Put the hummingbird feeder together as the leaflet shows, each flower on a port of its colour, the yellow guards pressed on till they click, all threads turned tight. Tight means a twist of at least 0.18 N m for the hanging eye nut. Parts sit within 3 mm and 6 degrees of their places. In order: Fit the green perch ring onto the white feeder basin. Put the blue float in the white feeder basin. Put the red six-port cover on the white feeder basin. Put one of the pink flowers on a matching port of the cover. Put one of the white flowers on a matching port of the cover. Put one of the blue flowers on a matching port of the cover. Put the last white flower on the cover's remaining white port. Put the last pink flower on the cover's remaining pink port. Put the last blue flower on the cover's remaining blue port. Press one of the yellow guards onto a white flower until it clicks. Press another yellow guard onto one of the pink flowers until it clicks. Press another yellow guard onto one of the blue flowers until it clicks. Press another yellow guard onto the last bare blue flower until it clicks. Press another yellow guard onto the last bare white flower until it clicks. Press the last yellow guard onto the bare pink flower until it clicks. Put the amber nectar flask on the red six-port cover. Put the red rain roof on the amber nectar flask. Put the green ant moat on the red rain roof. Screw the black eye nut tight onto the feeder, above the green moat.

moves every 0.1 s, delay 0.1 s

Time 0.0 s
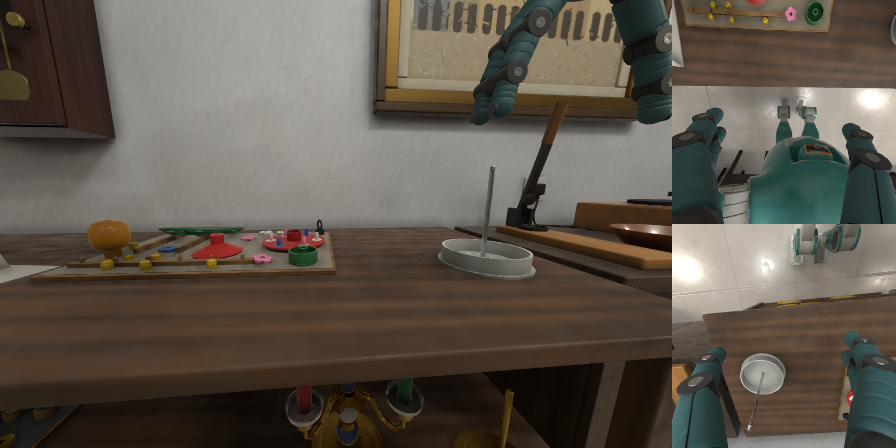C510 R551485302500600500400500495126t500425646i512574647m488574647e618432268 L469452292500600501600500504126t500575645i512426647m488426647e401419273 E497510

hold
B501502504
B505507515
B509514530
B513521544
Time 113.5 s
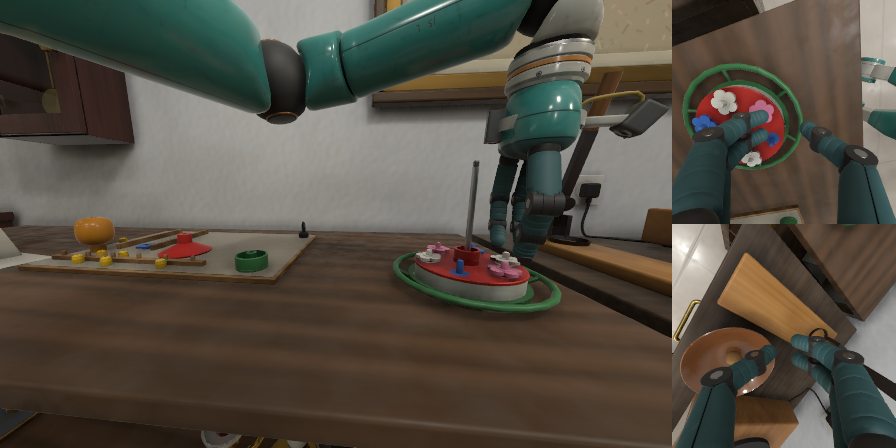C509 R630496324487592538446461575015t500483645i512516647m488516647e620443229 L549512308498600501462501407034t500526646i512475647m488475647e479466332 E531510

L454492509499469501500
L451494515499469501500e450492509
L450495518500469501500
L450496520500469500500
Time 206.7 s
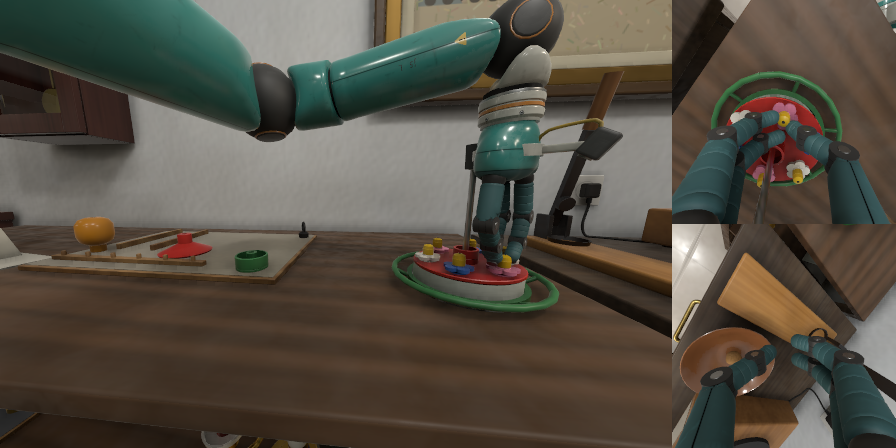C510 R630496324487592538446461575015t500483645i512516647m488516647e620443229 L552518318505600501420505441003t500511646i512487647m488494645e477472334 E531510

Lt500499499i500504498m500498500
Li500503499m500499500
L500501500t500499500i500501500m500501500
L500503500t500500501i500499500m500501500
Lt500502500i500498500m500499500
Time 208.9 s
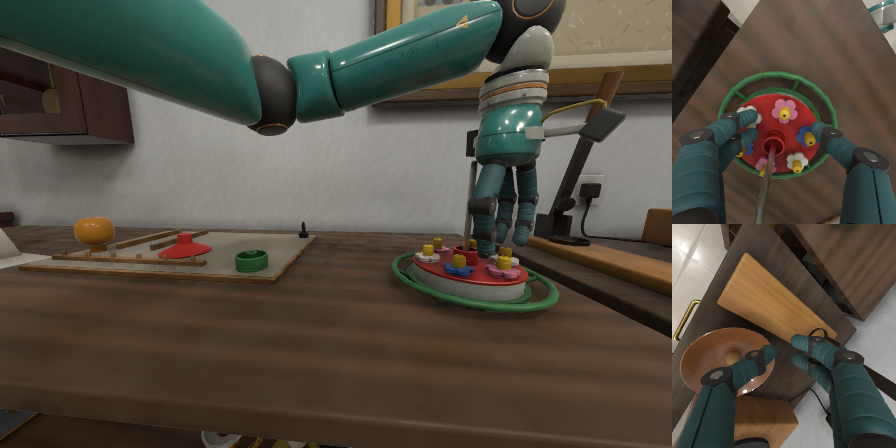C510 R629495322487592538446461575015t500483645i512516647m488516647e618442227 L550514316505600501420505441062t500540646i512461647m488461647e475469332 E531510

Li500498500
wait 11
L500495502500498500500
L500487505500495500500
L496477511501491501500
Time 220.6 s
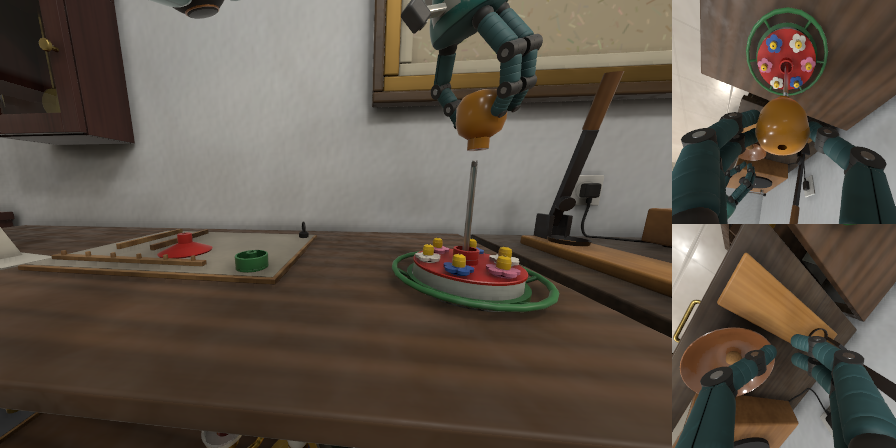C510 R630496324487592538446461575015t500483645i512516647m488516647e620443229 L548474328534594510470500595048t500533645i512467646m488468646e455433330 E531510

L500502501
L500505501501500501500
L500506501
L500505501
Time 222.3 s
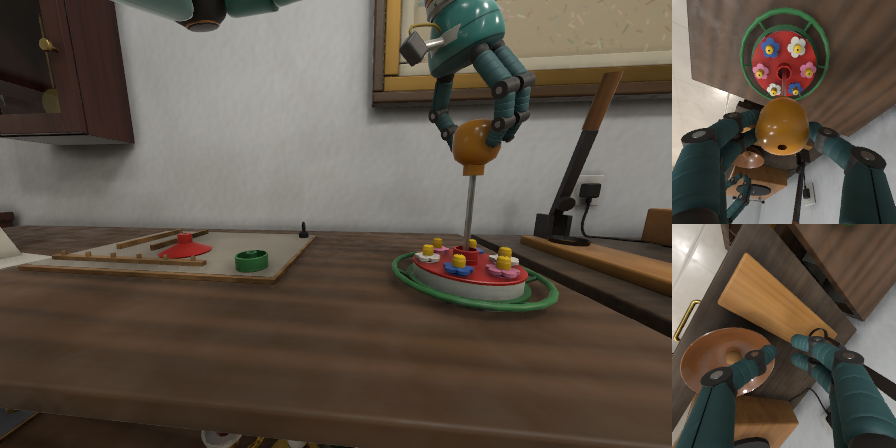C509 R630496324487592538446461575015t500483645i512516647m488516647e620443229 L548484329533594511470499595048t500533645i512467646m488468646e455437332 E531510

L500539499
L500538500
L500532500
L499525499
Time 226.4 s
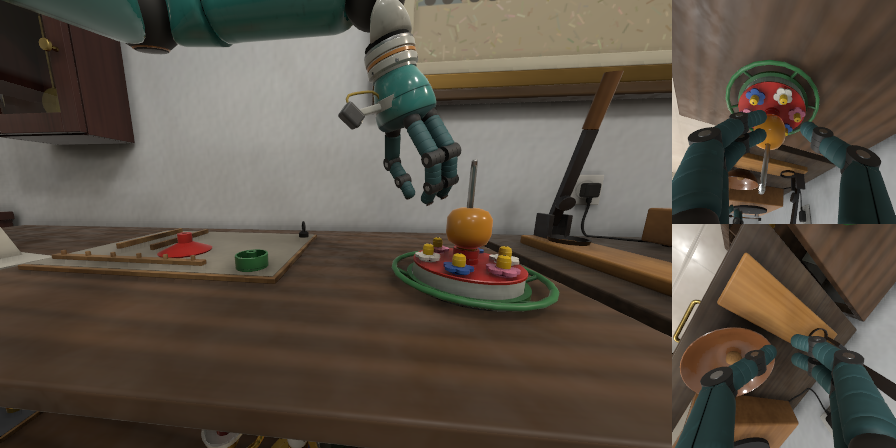C510 R630495324487592538446461575015t500483645i512516647m488516647e620443229 L528500330532594510471499596036t500527645i512473646m488473646e434443332 E531510

L443504514t500498500i500502500m500502500
L444506516499499502500t500506502i500497501m500497501
L444508517499499503500
L445508518499500503500i500497501m500497501
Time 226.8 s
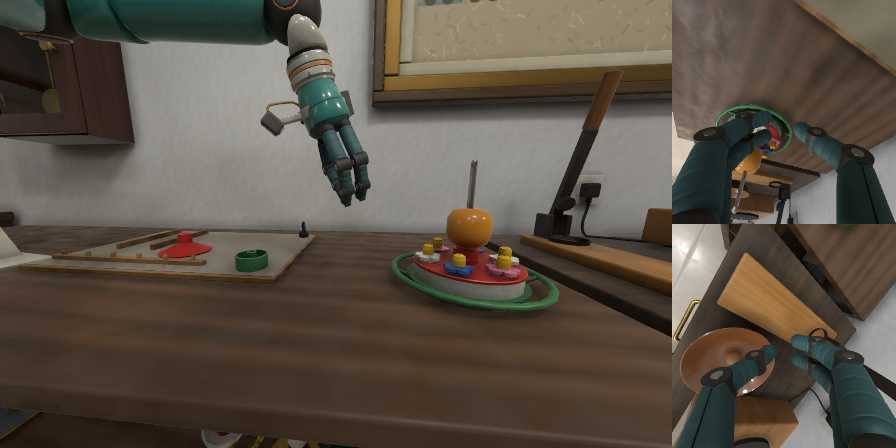C509 R630495324487592538446461575015t500483645i512516647m488516647e620443229 L502501336530595510470500595027t500521644i512478646m488477645e410445323 E531510

L444509518499500503500
L445509518499499503500
L445510518499499503500
L445510518499499503500
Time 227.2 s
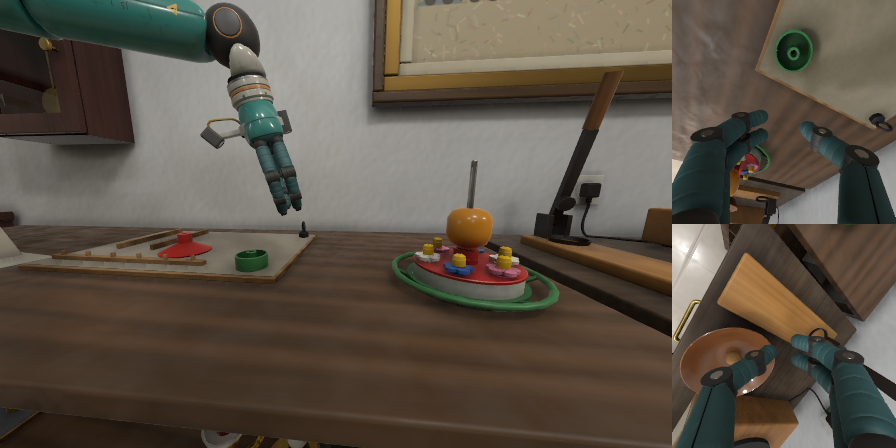C510 R630495324487592538446461575015t500483645i512516647m488516647e620443229 L478505344527596508470500595035t500527645i512475646m488474646e393447310 E531510

L445510518
L445509519500499502500e482503475
L445509518500499502500
L447509518499499502500
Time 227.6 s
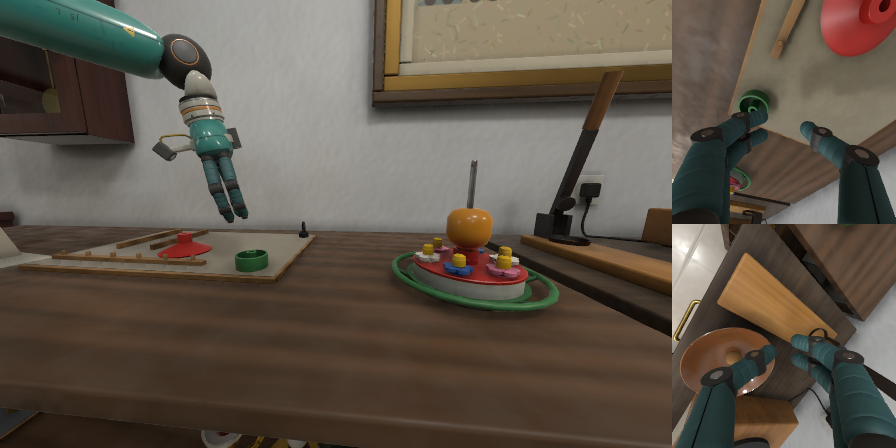C510 R630495324487592538446461575015t500483645i512516647m488516647e620442229 L454510352524597508468500595035t500527645i512475646m488474646e384447298 E531510

L448510517
L457508514
L465506511
L476504508500500501500
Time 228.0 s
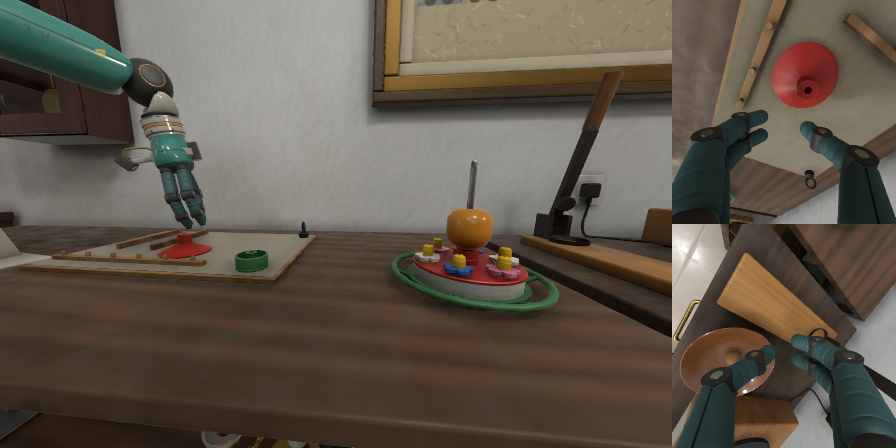C510 R630496324487592538446461575015t500483645i512516647m488516647e620443229 L432514359522597507468501595035t500527645i512475646m488474646e380447291 E531510

L485503505
L492502503
L495500502501499501500
L498500501
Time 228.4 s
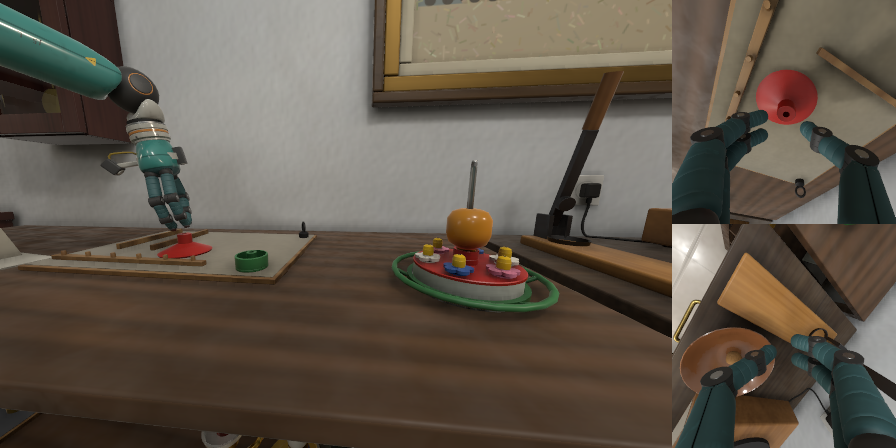C510 R630496324487592538446461575015t500483645i512516647m488516647e620443229 L424515361521597507468501595035t500527645i512475646m488474646e380447290 E531510

hold
hold
L501509501e500504503
L501517502
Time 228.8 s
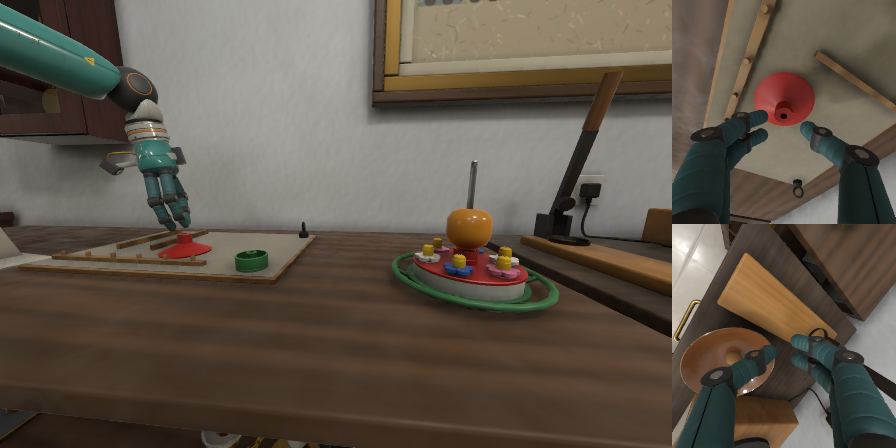C509 R630496324487592538446461575015t500483645i512516647m488516647e620443229 L424515362521598508467500594035t500527645i512475646m488474646e380447290 E531510

L500516502
L500512500
L500508500
L500505500
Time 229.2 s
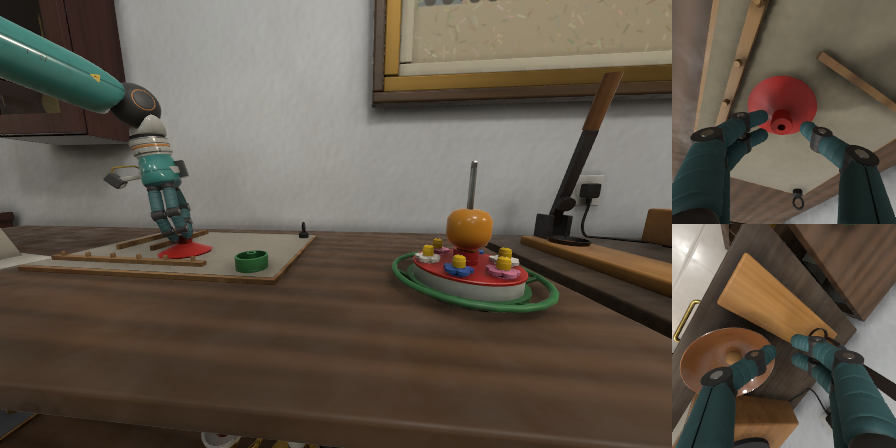C510 R629495322487592538446461575015t500483645i512516647m488516647e618442227 L422521361521598507467500594035t500527645i512475646m488474646e379447290 E531510

L500502500
hold
hold
Lt500496500i500504500m500504500
Lt500489500i500512500m500512500
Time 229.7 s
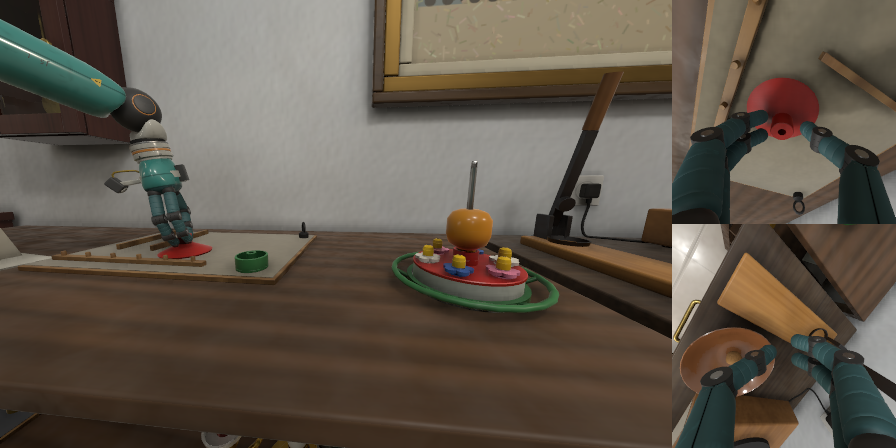C510 R629495322487592538446461575015t500483645i512516647m488516647e618442227 L422522361521598507467500594035t500527645i512475646m488474646e379447291 E531510

Lt500489500
Lt500498500i500502500m500502500
Lt500493497i500505498m500505498
Lt500487494i500510496m500510496
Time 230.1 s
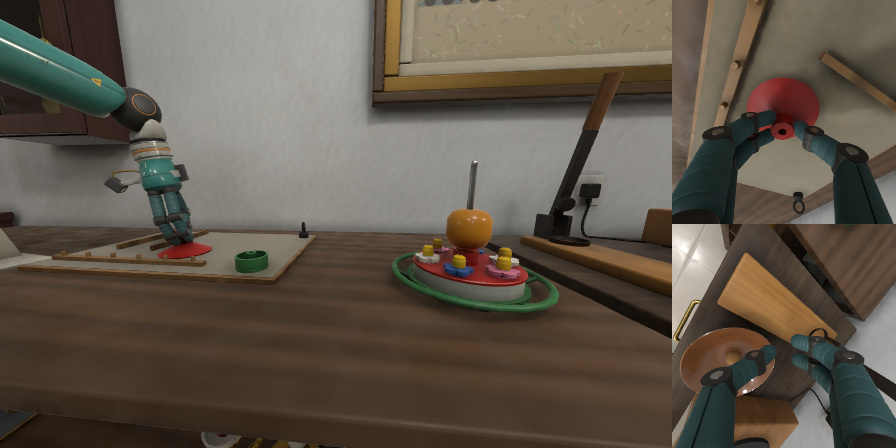C510 R629495322487592538446461575015t500483645i512516647m488516647e618442227 L422522361521598507467500594018t500518646i512483647m488483647e379447291 E531510

Lt500483493i500513495m500513495
hold
hold
Li500512496
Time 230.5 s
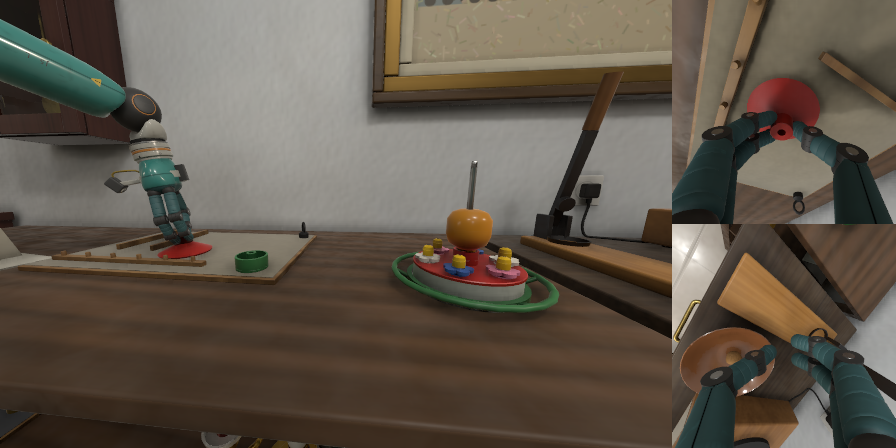C510 R629495322487592538446461575015t500483645i512516647m488516647e618442227 L422522361521598507467500594014t500516644i512485646m488484646e379447291 E531510

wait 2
L500499500
L500493500
L502486500
L512481497
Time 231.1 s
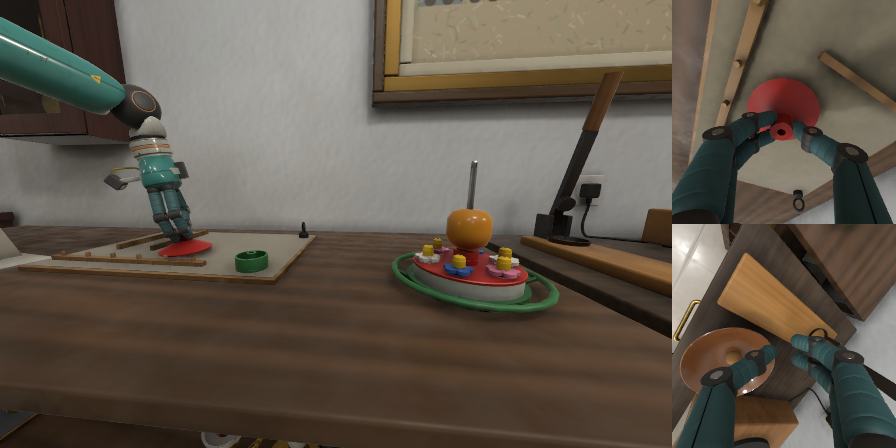C510 R629495322487592538446461575015t500483645i512516647m488516647e618442227 L423520361521598508467500594014t500516644i512485646m488484646e379447290 E531510

L524478494
L536475490499501500500
L546473488
L551472487
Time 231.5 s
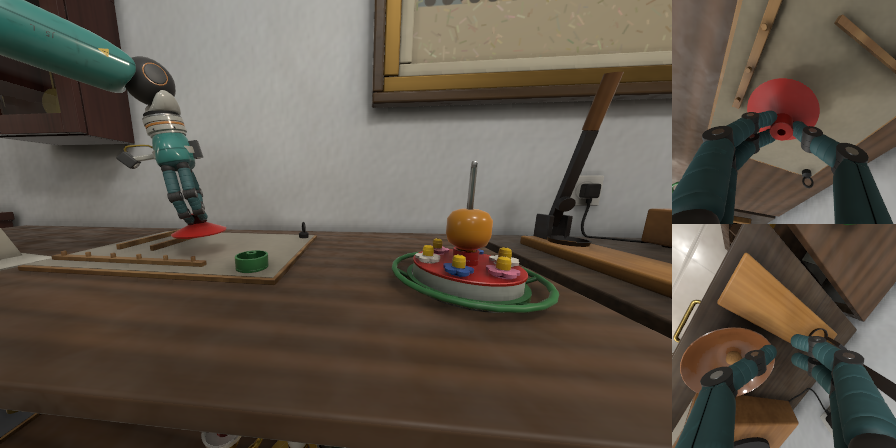C510 R629495322487592538446461575015t500483645i512516647m488516647e618442227 L435510357521598507468500595014t500516644i512485646m488484646e379446291 E531510

L552473486
L553473486
L553473486500501500500
L553473486
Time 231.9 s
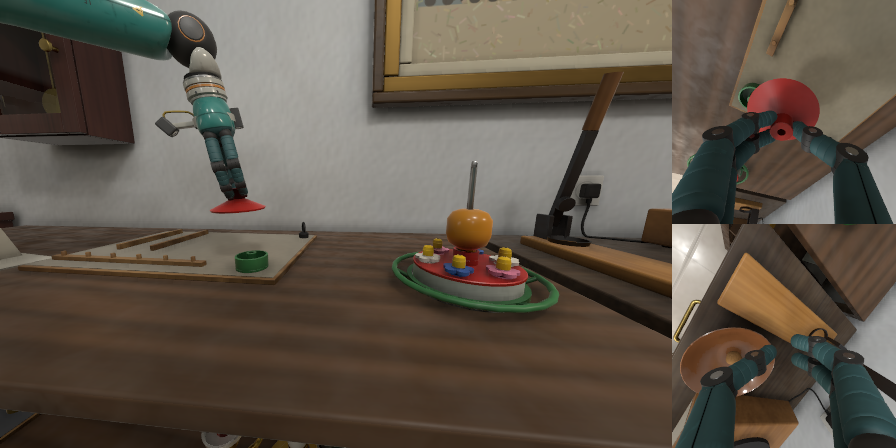C510 R629495322487592538446461575015t500483645i512516647m488516647e618442227 L457498351521598507468500595014t500516644i512485646m488484646e385445300 E531510

L553473487
L553474487e534493531
L553475486
L555475485500501500500
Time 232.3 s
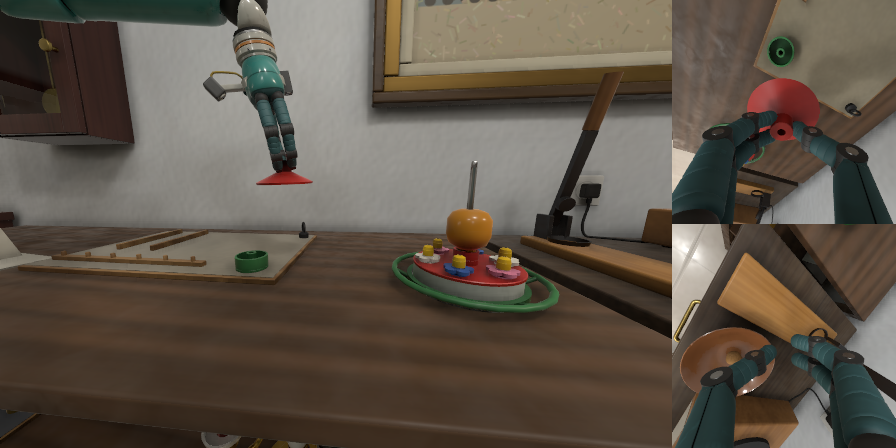C510 R629495322487592538446461575015t500483645i512516647m488516647e618442227 L481486345521598507468500595014t500516644i512485646m488484646e397444313 E531510

L555478485
L556480486e549486521
L557482486
L557486485
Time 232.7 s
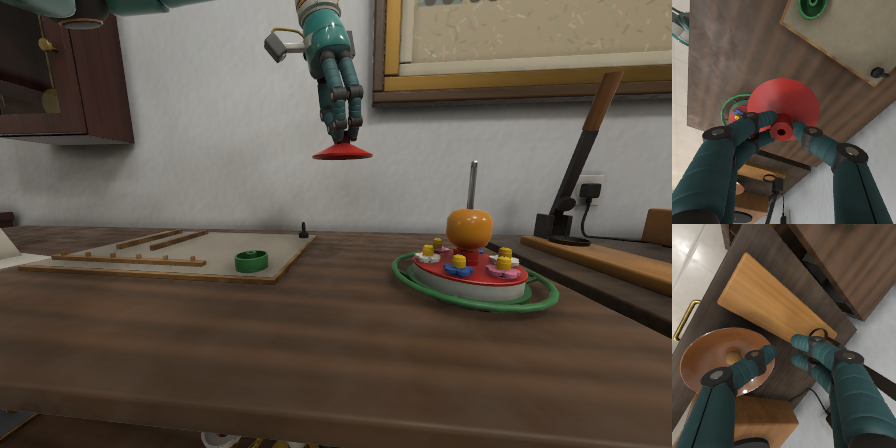C510 R629495322487592538446461575015t500483645i512516647m488516647e618442227 L505477338520598506469500595014t500516644i512485646m488484646e418439324 E531510

L558491485500501499500
L558496485
L555500486e552494502
L547504488e544495499
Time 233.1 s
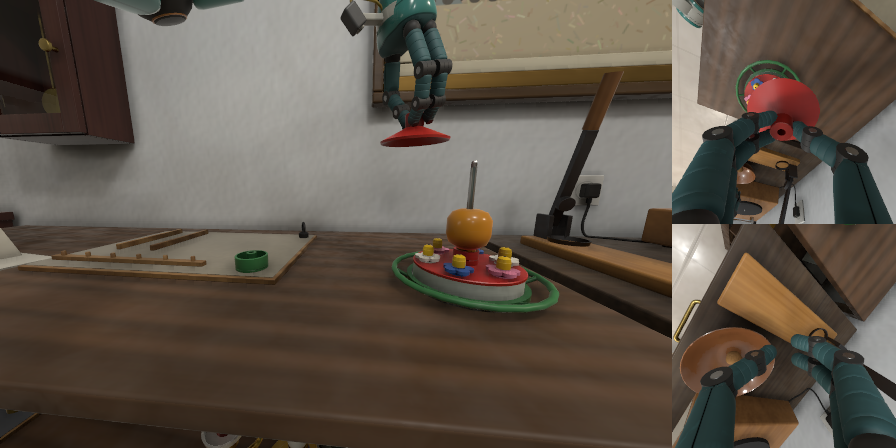C510 R629495322487592538446461575015t500483645i512516647m488516647e618442227 L530474331521598506470501595014t500516644i512485646m488484646e442435329 E531510

L537505490t500487495i500513495e535498498
L526504494e524500498
L516504496e515500498
L509502498
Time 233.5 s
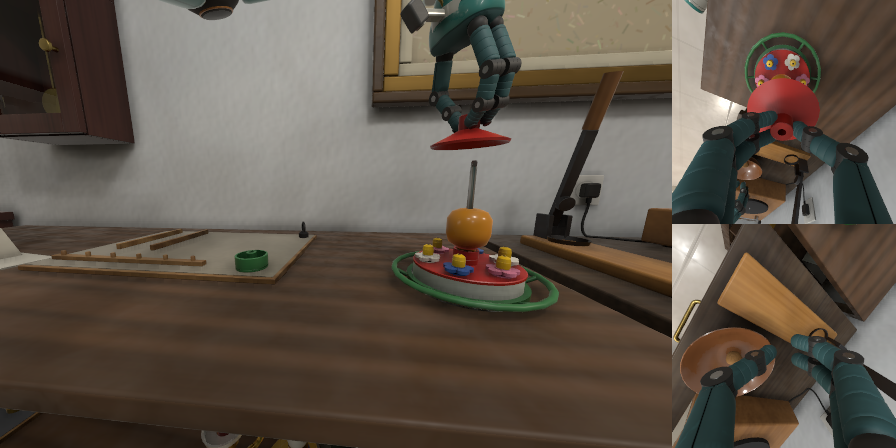C509 R630496324487592538446461575015t500483645i512516647m488516647e620443229 L546476329521598506470501595014t500516644i512485646m488485646e460434330 E531510

L504501499
L502500500
hold
L500500500
